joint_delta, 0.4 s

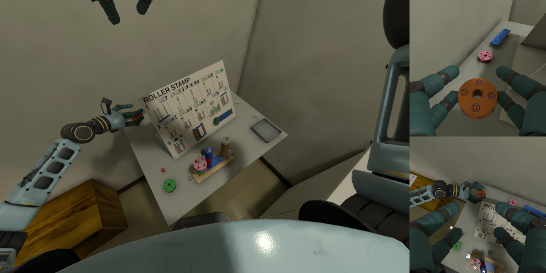R joints 131 19 -80 85 -69 76 -63, 447 76 532, 42 50 -76, 76 -65 0, 42, tips 19 -29 131, 19 29 131, -19 29 131, -19 -28 131. L joints 17 51 -22 102 75 -33 66, 602 226 146, 74 -53 -41, -59 -81 0, 43, tips 19 30 131, 19 -30 131, -19 -31 131, -19 31 131. Torso joints 659. Base. Head -9 55. Camera 124 -10 587, 56 -9 -82, -16 -99 0

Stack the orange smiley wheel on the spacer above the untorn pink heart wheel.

R500500500499500500499499i500500500m500499499r500500500 L341634668640812404278501t500500501i500500500m500507499r500494499 B500500500 E500500
